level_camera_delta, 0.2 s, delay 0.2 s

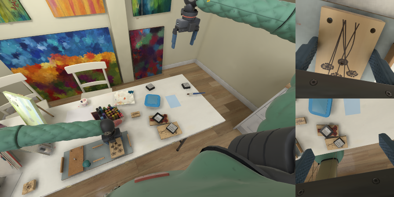R 198 283 647, 0 100 0, 94 0 35, 110. L -227 786 289, 0 100 0, 93 0 36, 84. Base. Camera 832, 0 76 65, 100 0 0

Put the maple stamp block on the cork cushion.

R500500499 L427459492500500500490 B500500500
